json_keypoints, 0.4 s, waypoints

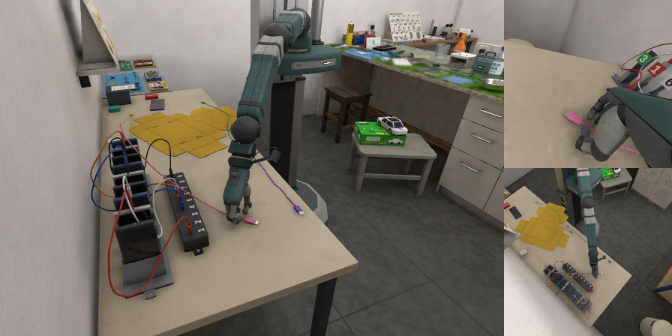R 655 -467 5, 7 14 -99, 62 -79 -7, 6, tips 17 32 107, 18 63 108, 6 44 74. Base. Camera 1270 -693 556, -79 33 -51, 38 92 0
{"arm": {"points": [646.6, -484.6, 123.5, 647.3, -457.0, 6.0, 663.3, -477.5, 4.2], "thumb": [17.3, 32.0, 106.8], "index": [17.8, 62.5, 107.7], "middle": [6.4, 43.5, 74.3]}, "base": [0.0, 0.0, 0.000]}

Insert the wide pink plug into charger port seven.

{"arm": {"points": [646.7, -483.7, 115.5, 647.5, -456.3, -2.1, 663.6, -476.9, -3.8], "thumb": [17.3, 31.9, 106.8], "index": [17.4, 63.1, 108.1], "middle": [6.4, 43.7, 74.5]}}
